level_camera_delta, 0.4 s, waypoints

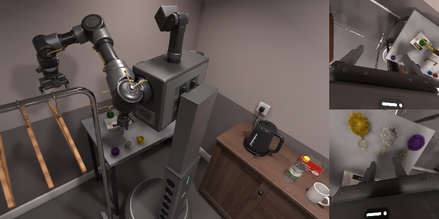R -182 934 955, -3 100 -7, -39 -8 -92, 46. L -515 627 863, 0 100 0, 63 0 78, 110. Base. Camera 1038, 6 60 79, 99 -10 0

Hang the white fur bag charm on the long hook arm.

R497591493500497500500 L500500500 B500500500
